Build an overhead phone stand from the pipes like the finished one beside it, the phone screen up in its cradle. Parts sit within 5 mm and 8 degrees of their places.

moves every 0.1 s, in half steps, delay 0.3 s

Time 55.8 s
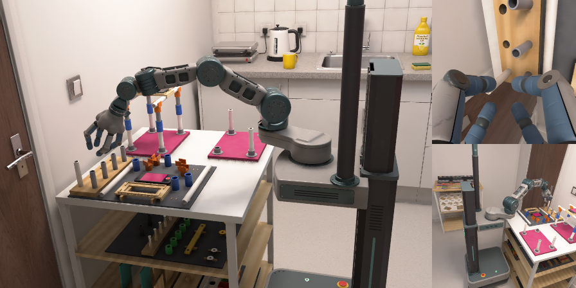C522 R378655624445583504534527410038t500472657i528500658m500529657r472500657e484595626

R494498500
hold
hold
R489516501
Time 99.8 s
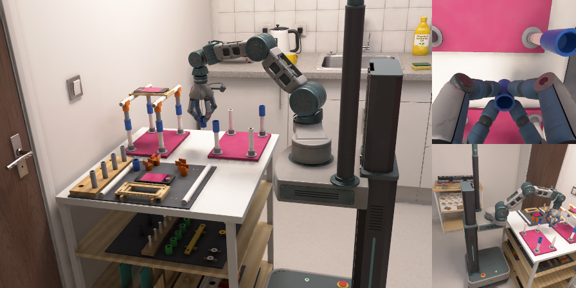C522 R481658713499600500412499452021t500481655i520500655m500521655r480500655e542580675

R569464576
R568468573
R561474566
R545488549
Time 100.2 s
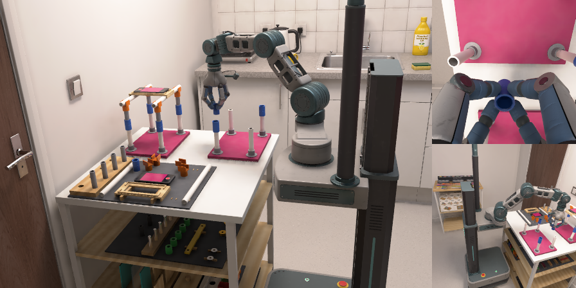C522 R496650729500600499413499452021t500481655i520500655m500521655r480500655e549579681

R525502529
R511506513
hold
hold
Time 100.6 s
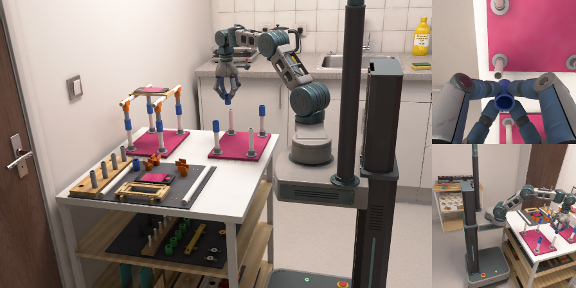C522 R507646742500600499412499452021t500481655i520500655m500521655r480500655e552580686

hold
R501514498e504508501
R501526498t500517491
R502530499
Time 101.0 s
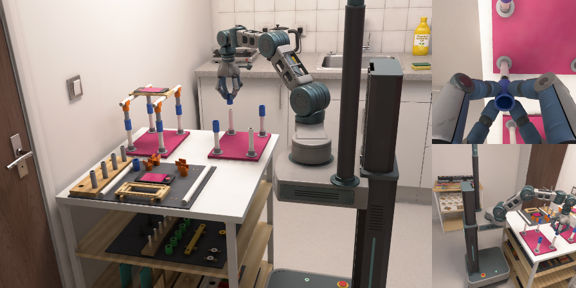C522 R508646743500600500412500452021t500481655i520500655m500521655r480500655e552580686

R501528498
R501528498
R500528500
R500528500
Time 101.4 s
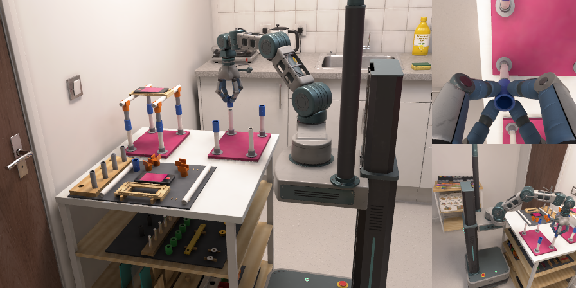C522 R508651743500600500412500452021t500481655i520500655m500521655r480500655e553582686

R500526500
R500516500
hold
hold
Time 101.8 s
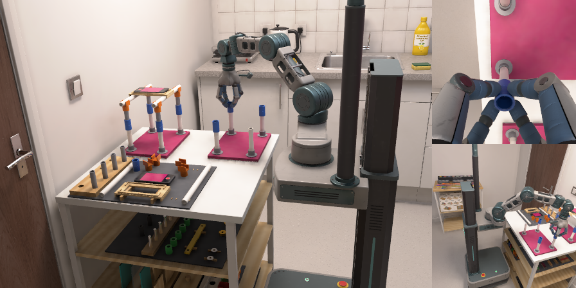C522 R508657743500600500412500452021t500481655i520500655m500521655r480500655e553583687

Rt500513493i479500488m500478488r522500487
Rt500504498i493500497m500492497r508500497
Rt500499500i501500500m500501500r499500500
Rt500497500i503500500m500503500r497500500
Rt500495500i505500500m500505500r495500500
Rt500486501i513500501m500513501r487500501
Rm500511501
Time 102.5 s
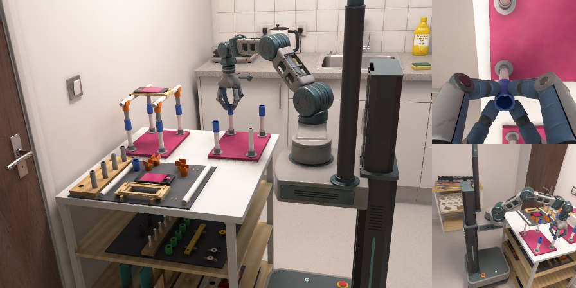C522 R508659743500600500412500452025t500479656i522500656m500523656r478500656e553583687

hold
Rt500497501i503500501r496500501
Ri501500501
hold
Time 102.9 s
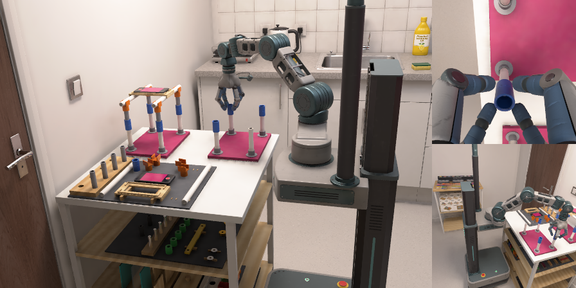C522 R508659743500600500412500452049t500466657i533500656m500534657r467500657e553583687

R500498500
R500496500
R500496500
R500492500
R500478500
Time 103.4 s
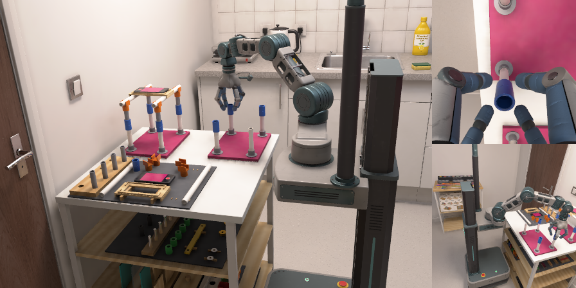C522 R508658743500600500412500452052t500464657i535500657m500535657r464500657e553583687

R499460498t500505500i495500500m500496501r505500500
R499432498
R494414490t500505500i495500500m500496500r505500500
R476432459499498502500t500503499i496500499m500496499r504500499
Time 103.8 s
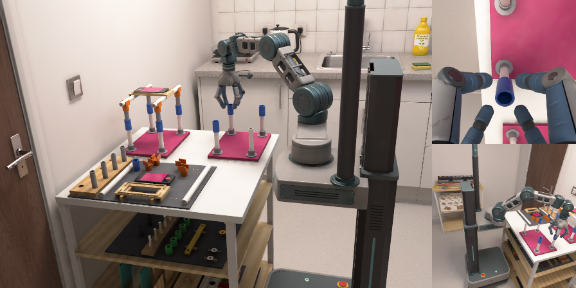C522 R508654743500600500412500452051t500465658i534500658m500535657r465500658e553582686

R456464422t500507497i489500496m500489496r511500496e502474459
R446492405500498500500t500501500i499500500m500498500r501500500e496478451
R445506403t500499501i502500501m500501501e492482452
R443516402
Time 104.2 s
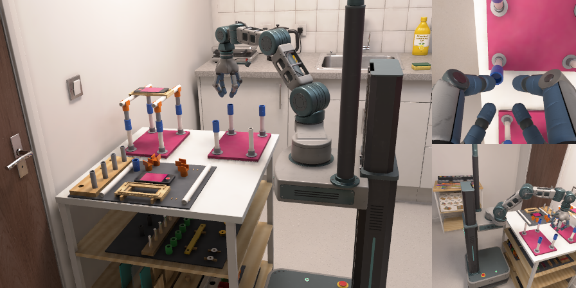C522 R503640734499600500413499451038t500472656i527500656m500529657r472500656e553577681

R445520403498498499500
R445522403t500499500
R443522402
R445522403500498500500
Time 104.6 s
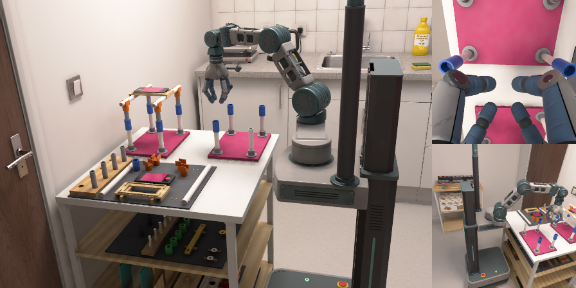C522 R492643713499600500413499450039t500471657i529500657m500529657r471500657e551573671

R445522403
R442522404
R437522409499498502500e463508474
R429522415e454518478
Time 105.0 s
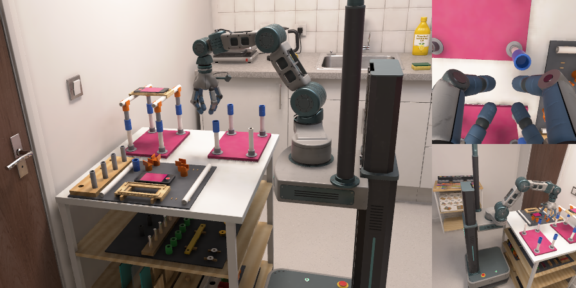C522 R480648692499600500414500449040t500470657i529500657m500529657r471500657e546571663

R423522422
R415524430500498500500
R406524440
R400522455
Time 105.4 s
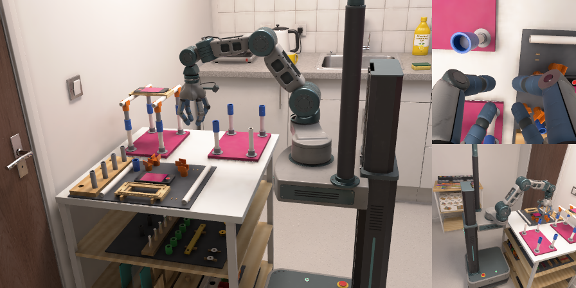C522 R466652674499600500414499449040t500470657i529500657m500529657r471500657e535574658

R395522468499498502500
R390522479
R390522486
R389524492501498502500
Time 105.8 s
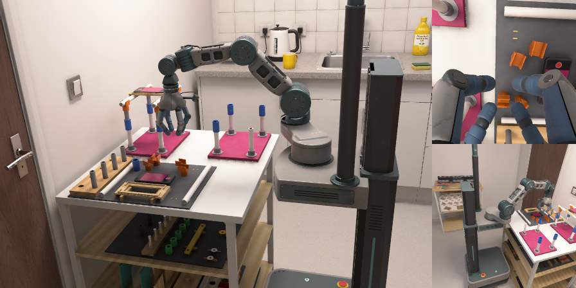C522 R445657663499600500415500448040t500470657i529500657m500529657r471500657e516582654

R390528494
R398536496e401578474
R414544498e414580473
R446546500e445560481
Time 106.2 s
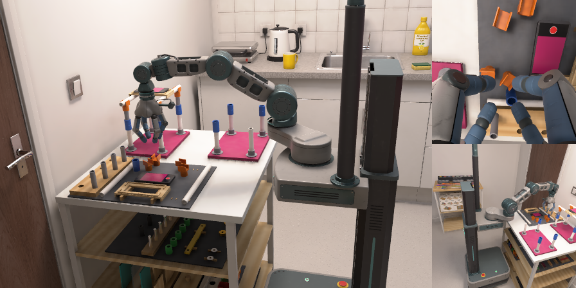C522 R421662660499600500415499447040t500470657i529500657m500529657r471500657e493595650

R475538500501498502500e478530490
R495520503e496512499
R499508504e501506502
Re504498501
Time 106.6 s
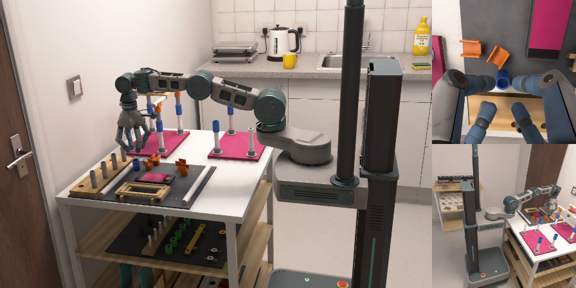C522 R409671659499600500416499446040t500470657i529500657m500529657r471500657e480608645

hold
hold
R500518500
R499536502
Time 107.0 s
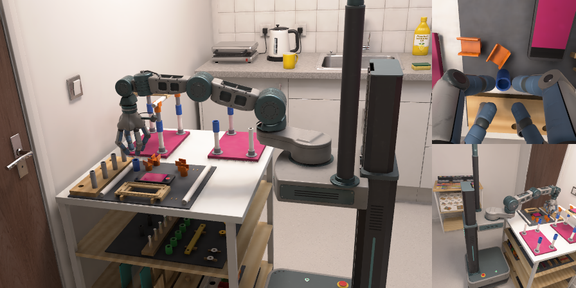C522 R409673660498600501416499446040t500470657i529500657m500529657r471500657e481608646

R498548501
R498548501
R499542502
R499532502
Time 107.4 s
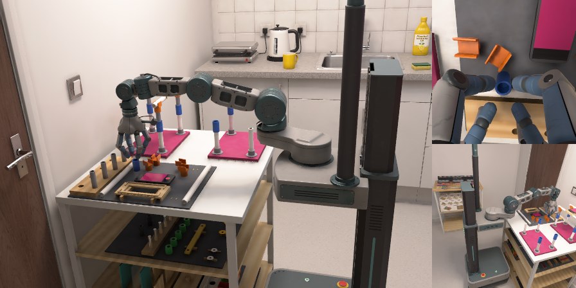C522 R408679660498600501416499446040t500470657i529500657m500529657r471500657e480610646

R500518500
hold
hold
Rt500504500i495500500m500495500r504500500
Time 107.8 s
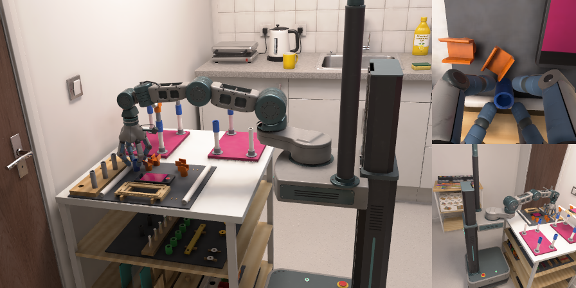C522 R408686660498600501416499446040t500470657i529500657m500529657r471500657e480613646

hold
Rt500504500i495500500m500495500r505500500
Rt500504500i495500500m500495500r505500500
Rt500504500i496500500m500496500r505500500
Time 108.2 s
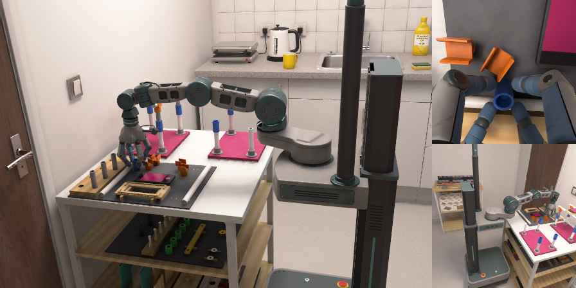C522 R408686660498600501416499446034t500473657i526500657m500526657r473500657e480613646

Rt500502500i499500500m500499500r501500500
Rt500505498i491500496m500491496r508500496
Rt500511494i481500490m500481490r518500490
Rt500515492i476500487m500476487r524500487
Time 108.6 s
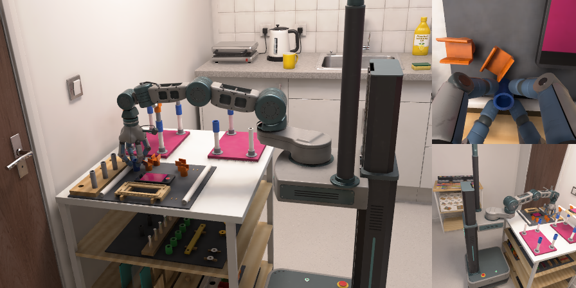C522 R408686660498600501416499446026t500477657i522500658m500522658r477500658e480613646

Rm500478488r522500488
Rt500515493i475500486m500476486r524500487
Rt500515492i474500485m500475485r525500486
hold
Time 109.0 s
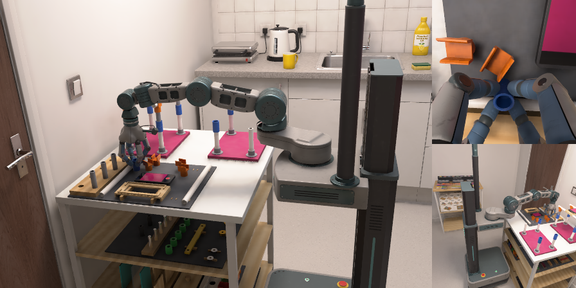C522 R408686660498600501416499446022t500479656i520500656m500520656r480500656e480613646

R500496500
R500482500
R502462501i474500484m500474485r526500485
R506434502e508474500
R518416503e517462505
R550422507
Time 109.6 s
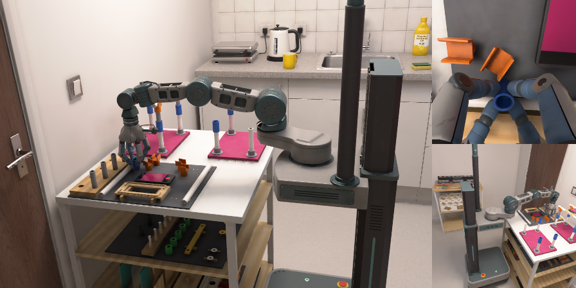C522 R408683660498600501416499446021t500479656i520500656m500520656r480500656e480611646

R584440512
R604454515
R608464514
R609474512499500498500
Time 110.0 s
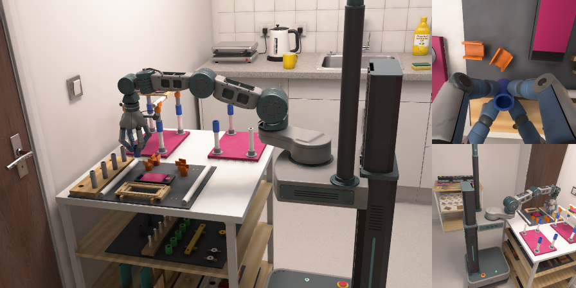C522 R415668661498600501416499446021t500479656i520500656m500520656r480500656e491599649

R610476512e601448518
R610478514e604454515
R612478515
R610478514
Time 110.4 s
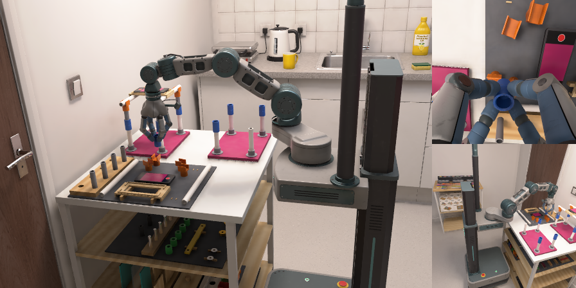C522 R438661664498600501416499446021t500479656i520500656m500520656r480500656e513585654

R610478514
R610478514
R610478514
R610478514
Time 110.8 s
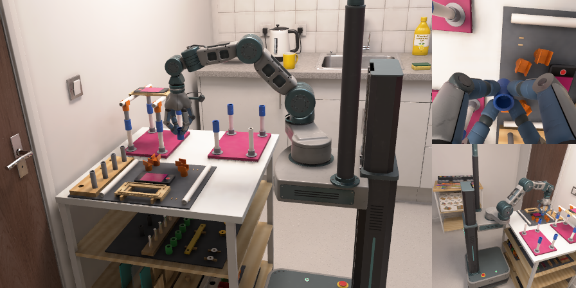C522 R461656668498600501416499446021t500479656i520500656m500520656r480500656e535574656

R610478514
R610478514
R610478512
R610480514
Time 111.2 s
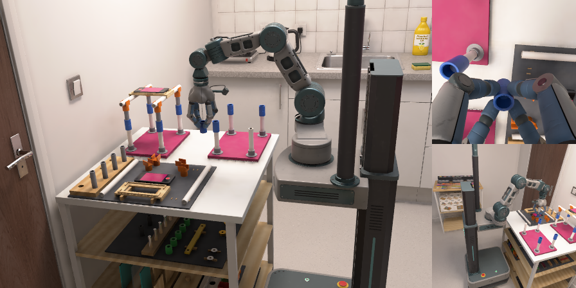C522 R484651671498600501416499446021t500479656i520500656m500520656r480500656e557567654

R610480514
R604484513
R594490512
R568502509
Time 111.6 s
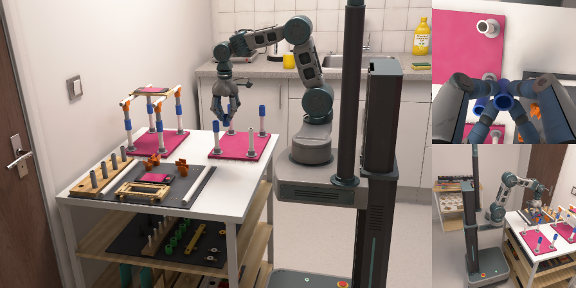C522 R508647674498600501416499446021t500479656i520500656m500520656r480500656e578562650

R542510507
R518510503
hold
hold
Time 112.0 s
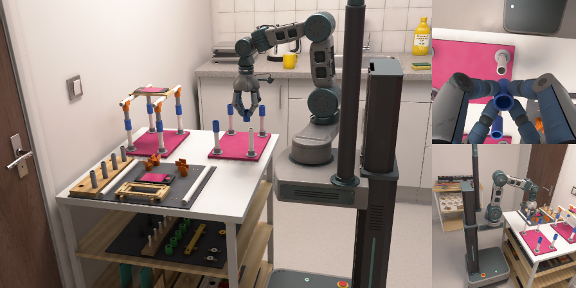C522 R525646677498600501416499446021t500479656i520500656m500520656r480500656e590561646

hold
hold
R500512500
R502526501
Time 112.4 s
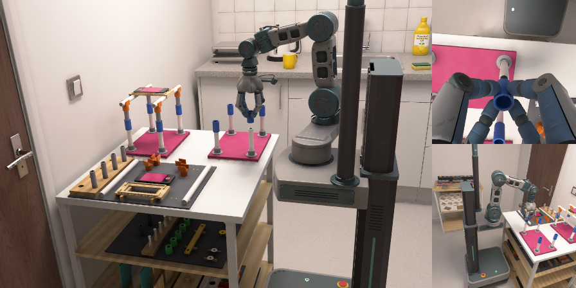C522 R527646677499600501416499446021t500479656i520500656m500520656r480500656e590561646

R502530499
R502528499
R501528498
R500528500
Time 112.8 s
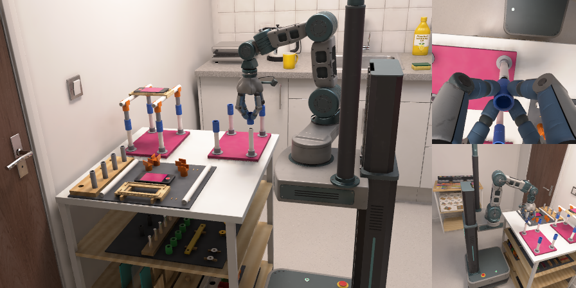C522 R527650677499600501416499446021t500479656i520500656m500520656r480500656e589561647

R500528500
R500526500
R500516500
R500506500
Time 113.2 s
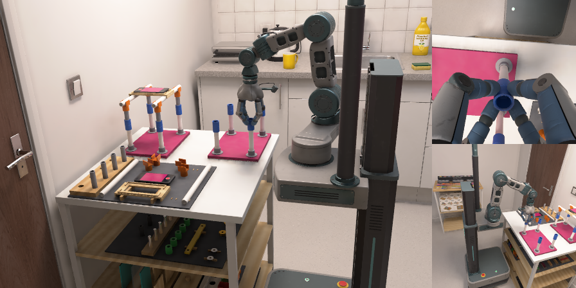C522 R527656677499600501416499446021t500479656i520500656m500520656r480500656e587561648

hold
Ri473500484m500473484
Rt500512494i479500488m500479488r520500489
R500500500t500504498i493500497m500493497r507500497
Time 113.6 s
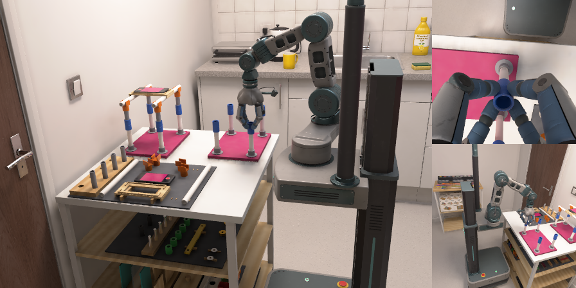C522 R527659677499600501416499446021t500479656i520500656m500520656r480500656e586561648

Rt500499500i501500500m500501500r499500500
R500498500t500497500i503500500m500503500r497500500
Rt500495500i505500500m500505500r495500500
R500498500t500487500i514500500m500514500r487500500
R500492500t500489501r488500501
R500478500i509500501m500509501
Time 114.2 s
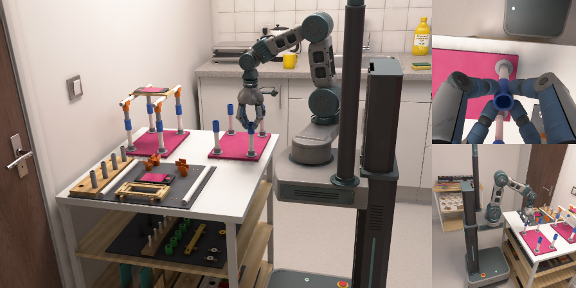C522 R527659677499600501416499446028t500476656i523500657m500523657r476500656e586561648

R496464499500502500500t500502501i497500501m500497501r503500501
R483458495499510502500t500503501i496500501m500496501r504500501
R464460488499522504500t500504500i495500500m500495500r505500500
R439478480500530506500t500502500i499500500m500499500r501500500
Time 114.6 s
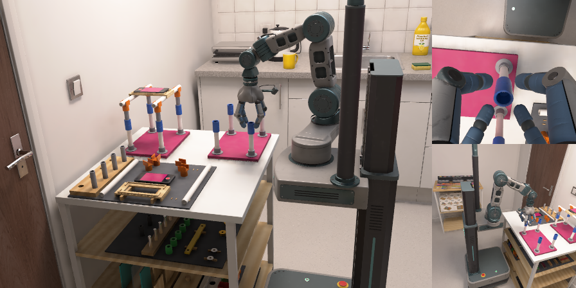C522 R527654677498600501416499446049t500466657i534500657m500534657r466500657e588561647

R418496472500532506500t500505498i491500497m500491497r509500497e454510509
R407508468500534506500t500503500i498500500m500498500r502500500
R408510466500536506500t500504498i492500497m500492497r508500497
R404512471500536508500t500500501i502500501m500502501r498500501
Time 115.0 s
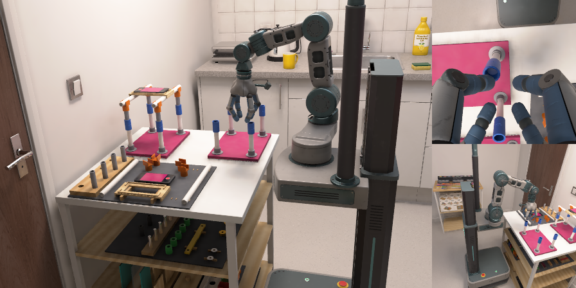C522 R515649673495600501407496464040t500470657i529500657m500529657r471500657e583561648

R403512475500534508500
R404512479499534510500
R405512485497536510500
R405512492497536510500
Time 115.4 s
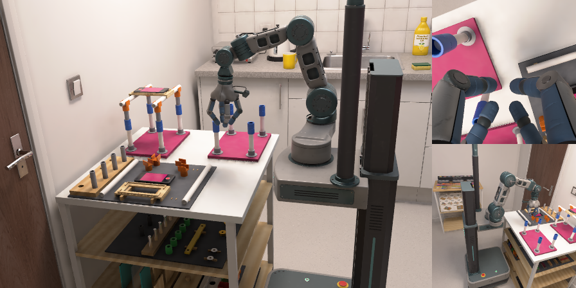C522 R495651666491600503401492489035t500472657i526500657m500526657r474500657e568564650

R404512496498534508500m500501500
R403512500498534508500
R402512503497534510500e426530506
R403512508497534512500e428536506
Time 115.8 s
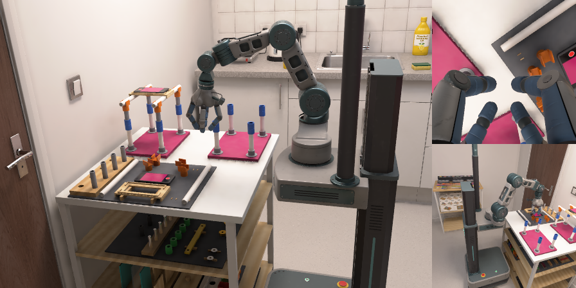C522 R474654664487599505402486515037t500472657i528500657m500527657r473500657e551568652

R404512512497536510500
R403512516497536510500
R401512515497534512500
R401512515497534512500
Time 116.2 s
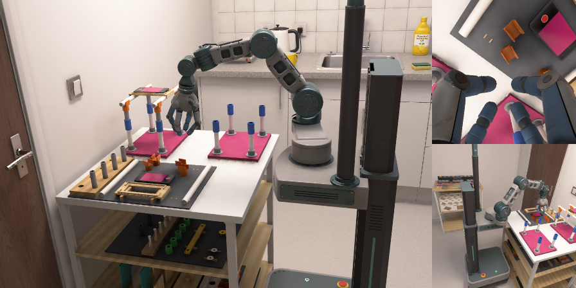C522 R453656665482598506410481541037t500472657i528500657m500528657r473500657e534575653

R403512516495534511500
R400512517495534511500e421548502
R402512518495534511500e421552500
R402512518495534511500e418554497
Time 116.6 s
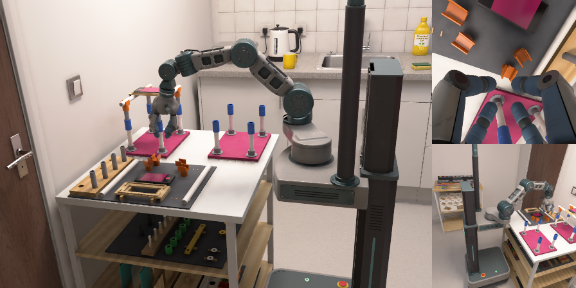C522 R432659668478597508425478563037t500472657i528500657m500528657r473500657e517583653

R403512516495532511500
R405510515495532511500
R414510515495530511500
R435508512496522509500
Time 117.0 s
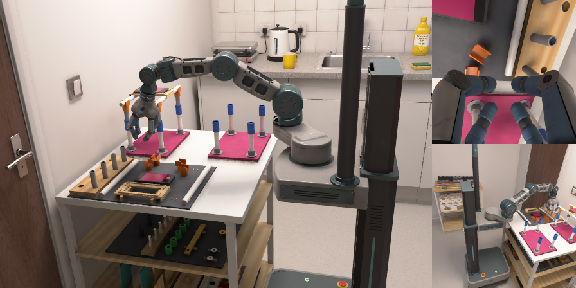C522 R411662671474596510445477580037t500472657i528500657m500528657r473500657e499595652

R458504510498514506500
R480500507
R493500502499502502500
hold
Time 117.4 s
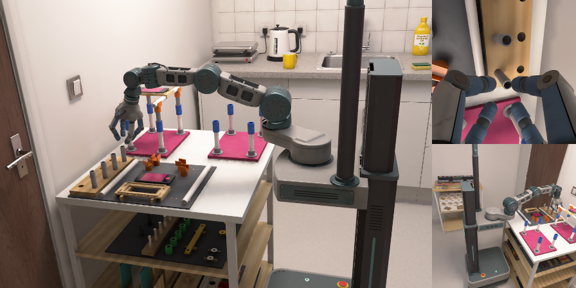C522 R396663673470595511461477589037t500472657i528500657m500528657r473500657e486604650

R501498502
hold
hold
R497516503
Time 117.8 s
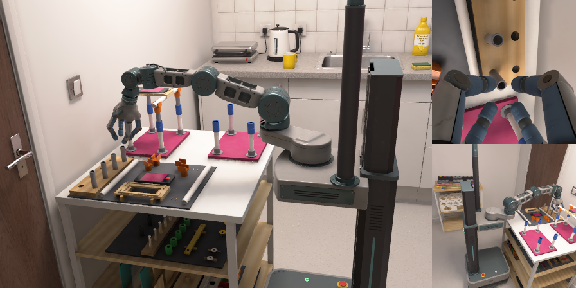C522 R396663673470595511462477590037t500472657i528500657m500528657r473500657e485604650

R494536509501500498500
R491554510
R492560506t500506500i495500500m500495500r505500500
R497552503t500505500i496500500m500496500r504500500
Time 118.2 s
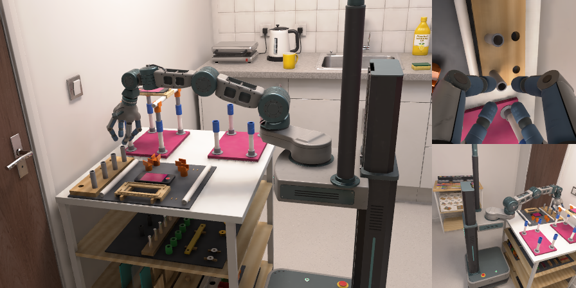C522 R395667674470595511462477589037t500472657i528500657m500528657r473500657e484606650

R498540501500500500500t500506497i490500496m500490496r510500496e497526503
R499522502t500504500i496500500m500496500r504500500
Rt500503501i497500501m500497501r503500501
R500498500i499500502r501500502
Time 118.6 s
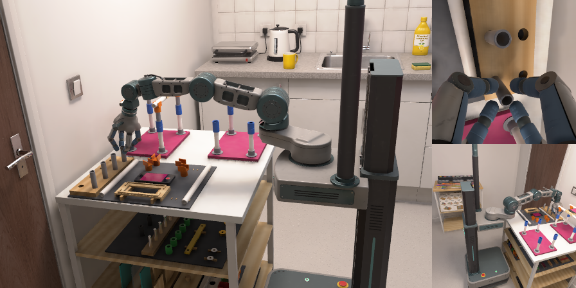C522 R394678675471595511461477589027t500477657i523500657m500523657r477500657e483612651

Rt500504501i497500501m500497501r503500501
Rt500503499i496500499m500497499r504500499
Rt500512495i483500492m500483492r517500492
R500498500t500517489i474500484m500474484r526500484
